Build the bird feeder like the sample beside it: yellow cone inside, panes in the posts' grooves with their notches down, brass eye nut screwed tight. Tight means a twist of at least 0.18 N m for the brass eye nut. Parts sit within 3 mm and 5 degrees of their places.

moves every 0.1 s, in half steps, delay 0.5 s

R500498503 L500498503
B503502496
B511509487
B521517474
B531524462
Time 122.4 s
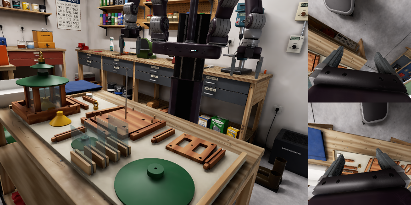C518 R462524541499600500594500467094e485408569 L602538472500600501594500466094e598422512

B539530453
B545535446
B549537441
B549537440
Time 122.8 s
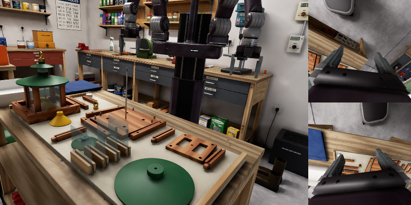C518 R461524541500600499593500464094e485408568 L599537469500600500593500464094e597422508

B547535442
B543532447
B537528456
B529522466
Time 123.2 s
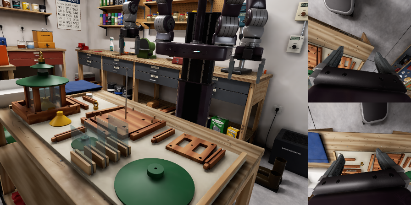C518 R461524531499600500586501449094e489408555 L585538436500600501585500448094e588422475

B518514477
B508506490
B501502498
B500500499
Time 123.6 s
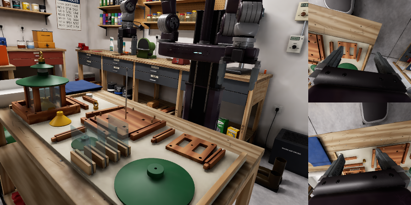C518 R459524524499600500577501437094e491408545 L568538412500600501577500436094e579422454

B501501498
B502502497
B503503496
B504503496
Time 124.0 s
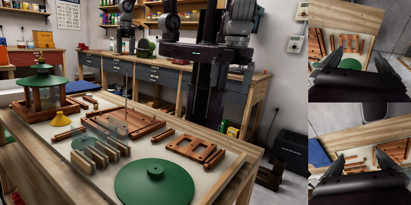C518 R458524522499600500574500432094e491407540 L560538404500600501573500432094e572422442

B505504495
B505504494
B506505493
B506505492
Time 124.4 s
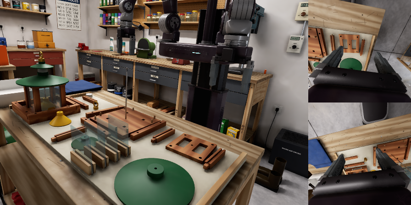C518 R458524522499600500573500432094e491408539 L559538403500600501573500431094e571422440

B506505492
B507506491
B508506491
B508506490
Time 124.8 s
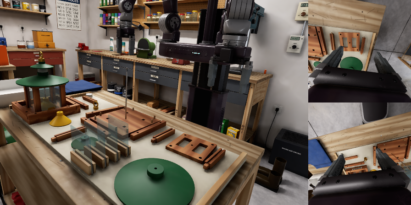C518 R458524521499600500572500430094e491408537 L556538400500600501571500430094e569422437

B508506490
B508507490
B508507490
B508507490
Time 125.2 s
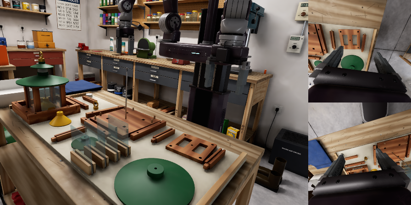C518 R457524520499600500570500429094e490408535 L553538396500600501569500428094e566422433

B508507490
B508507490
B508506489
B508506490
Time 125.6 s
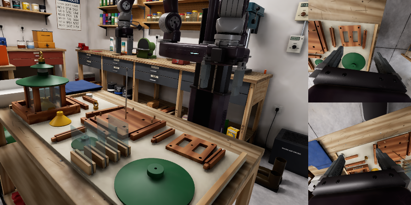C518 R457524518499600500568500426094e490408533 L548538392500600501567500426094e563422429

B508506490
B507506491
B507506492
B507506492
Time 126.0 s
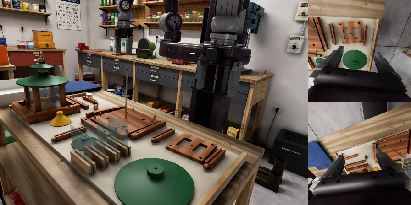C518 R456524517499600500565500424094e490408530 L543538388500600501565500424094e559422424

B506505492
B505504493
B505504494
B505504494
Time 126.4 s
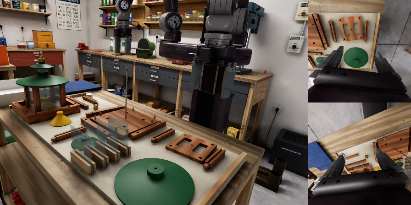C518 R455524516499600500563500423094e490408529 L539538385500600501563500422094e557422421

B504503495
B503502496
B502502497
hold
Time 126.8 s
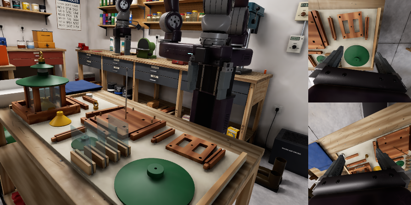C518 R455524515499600500562500421094e490408527 L536538382500600501561500421094e553422417

B501501499
hold
hold
hold
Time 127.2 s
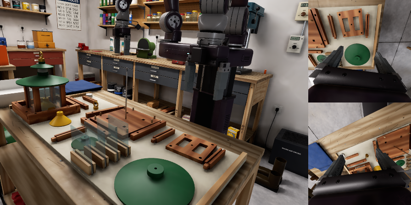C518 R454524514499600500560500420094e489408526 L533538380500600501560500420094e552422415

hold
hold
hold
hold
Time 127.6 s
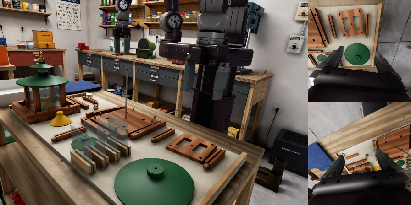C518 R454524514499600500560500420094e489408526 L533538380500600501560500420094e552422415

hold
hold
hold
hold
hold
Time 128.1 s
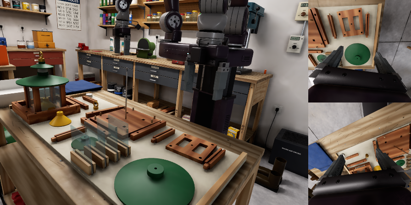C518 R454524514499600500560500420094e489408526 L533538380500600501560500420094e552422415

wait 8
R495506491
R487514477500502503460
R475528452498506507460
R462542432497510514460
R450552413495514521486
R444558400493518525500
R442560393489520529500
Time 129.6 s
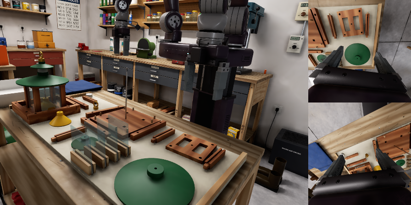C518 R453525513499600500560501420094e488408525 L533538380500600501560500420094e552422415

R443560390486522532500
R443558390483524532500
R441556391482524533500
R441556391482520533500
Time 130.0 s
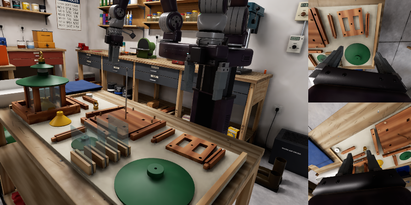C518 R442537494486599499551506414042e478418511 L533538380500600500560500420094e552422415

R441556391482518530500
R442554396483516526500
R446552406486512521500
R451550423489508515500
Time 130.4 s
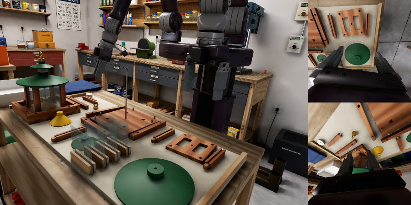C518 R429551469463593494533507406042e480440500 L533538380500600500560500420094e552422415

R459546440492504510500
R465542459
R471536477
R478524491
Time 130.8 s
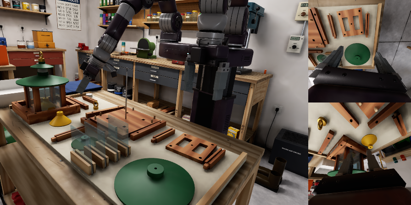C518 R417563447446584490520502402042e480466490 L533538380500600500560500420094e552422415

R485514498
hold
hold
R500498503
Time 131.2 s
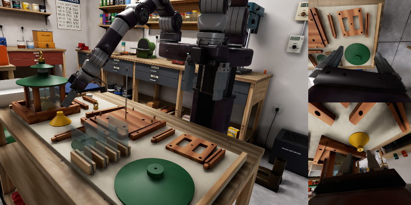C518 R409573437443582490518500402042e476480483 L533538380500600501560500420094e552422415

hold
hold
hold
hold
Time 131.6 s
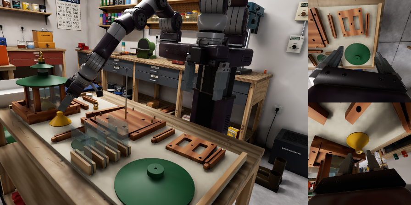C518 R407575436443581489519500402042e474483483 L533538380500600501560500420094e552422415

hold
R501496504
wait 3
R494504503
R489510502
R484518501
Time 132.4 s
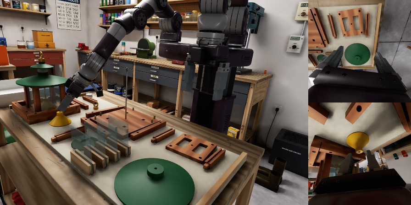C518 R407575437443581489519500402042e474483483 L533538380500600501560500420094e552422415

R483522499
R487518501
R493508501500500503500
R496502501
hold
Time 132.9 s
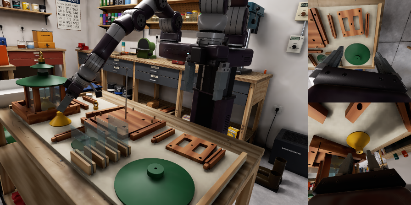C518 R405577437443581489519500402042e473486483 L533538380500600501560500420094e552422415

hold
R503498503499500499460
R501498501499500499460
R500498503500500500475
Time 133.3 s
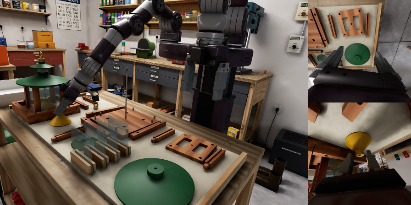C518 R402581436442581489519500402042e472490483 L533538380500600501560500420094e552422415

hold
hold
hold
hold
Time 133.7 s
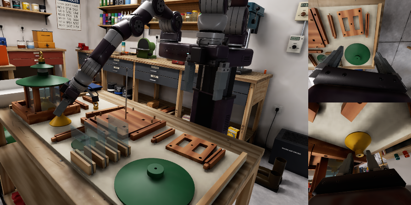C518 R402581436442581489519500402023e472490483 L533538380500600501560500420094e552422415

hold
R503486503
R504470504
R513448505
R525428507500502500500
R542410508500504500500
R558396510500504500500
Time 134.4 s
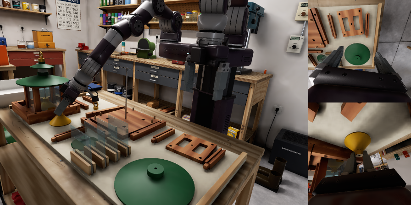C518 R402581436442581489519500402023e472490483 L533538380500600501560500420094e552422415

R567392511501504499500e545392513 Le500502500
R572392513501506499500e547396516 Le501502501
R573398515501506499500e551408521 Le501502501
R574404516501506499500e553416525 Le501502501
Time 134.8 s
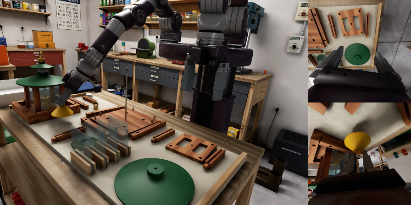C518 R408566437442581489518499402023e476475484 L533538380500600501560500420094e552422415

R580406516500506500500
R587410515500506500500
R594416517501506499500
R601424519501506499500
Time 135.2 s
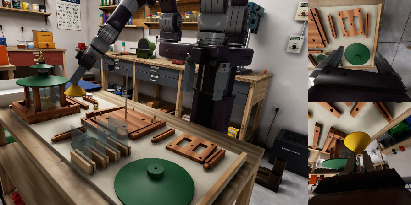C518 R423543439442581491515499401023e487452489 L533538380500600501560500420094e552423415

R601440519501506499500
R597458517
R584474515
R572486513
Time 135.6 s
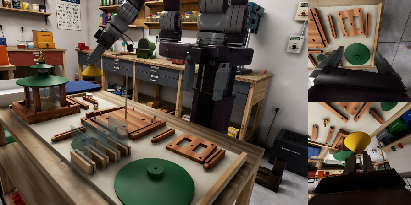C518 R442523442441580493511499401023e500437497 L533538380500600501560500420094e552423415

R552506509
R532520506499502499500
R515522505
R506516503
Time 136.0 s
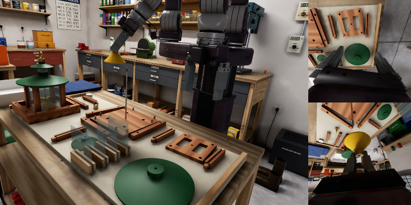C518 R462514446441581495509500400023e510429504 L533538380500600501560500420094e552423415

hold
hold
R501498504
hold
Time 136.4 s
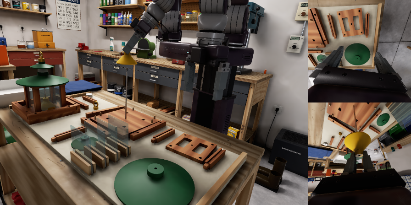C518 R470517447441581495508499400023e513430505 L533538380500600501560500420094e552423415

hold
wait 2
R500500503
R500506503
R500508503e499500490
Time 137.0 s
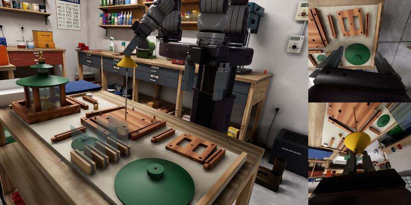C518 R470518447442581495508499400023e513430504 L533538380500600501560500420094e552423415

R501508501
R501510501e498498489 Le500500500
R500510503e498498489 Le503502503
R500508503
R501508504
R501508504
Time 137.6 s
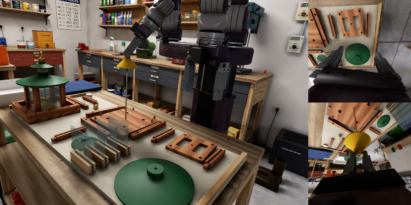C518 R470520446442581495508499400023e513431503 L533538380500600501560500420094e552422415

R501510504
R501508504
R501506501
R501506501
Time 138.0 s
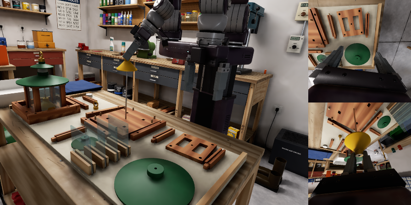C518 R470523446442581495508499400023e512431501 L533538380500600501560500420094e552423415

R500498503
hold
hold
hold
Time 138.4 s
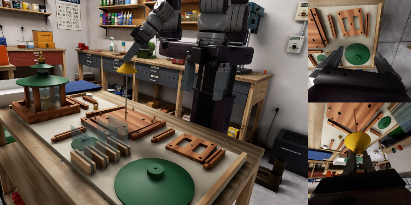C518 R470524446441581495508499400023e512432500 L533538380500600501560500420094e552423415

hold
hold
R503498503
hold
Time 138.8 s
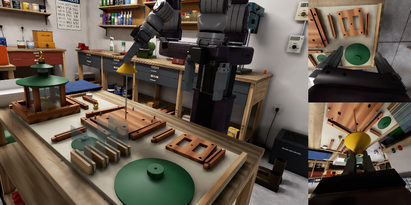C518 R470524446442581495508499400023e512432500 L533538380500600501560500420094e552423415

R504500502
R506500503
hold
R501500501
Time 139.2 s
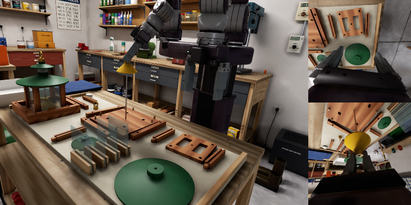C518 R470524446442581495508499400023e512432500 L533538380500600501560500420094e552423415

R499500501
R497500500
R494500500
R499498501
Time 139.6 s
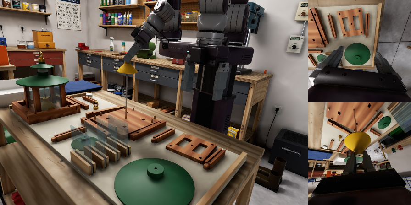C518 R470524446441581495508499400023e513432500 L533538380500600501560500420094e552423415

R503498506499500501500
R504498507
hold
R501500504
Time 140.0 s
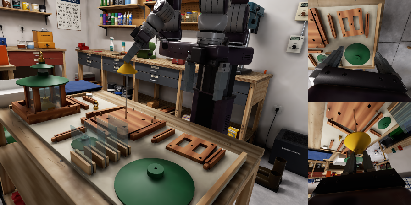C518 R470525446442581495508500400023e512432500 L533538380500600501560500420094e552423415

R501500504
hold
hold
R501510504
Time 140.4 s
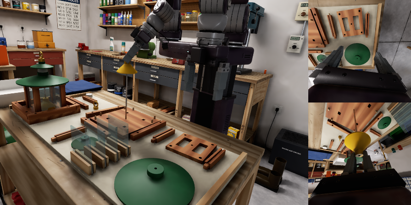C518 R470524446441581495508499400023e512432500 L533538380500600501560500420094e552423415

R501526504e498506480 Le501500501
R501544504
R501556504
R501562504
R501564504
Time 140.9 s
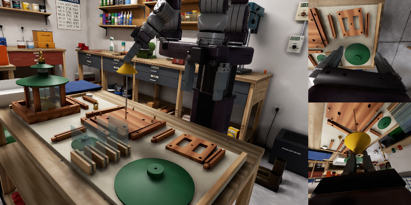C518 R470525446441581494508499400023e512433500 L533538380500600501560500420094e552423415

R501564504
R501564504
R501564504
R501564504
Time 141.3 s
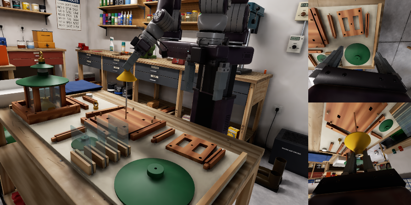C518 R470536446441581495508499400023e511439494 L533538380500600501560500420094e552423415

R501564504
R501564504
R503564503
R501562501
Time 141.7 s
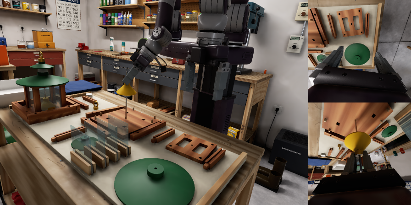C518 R470550446441581495508499400023e511449489 L533538380500600501560500420094e552423415

R500552503
R500540503
R501524501
R503510503
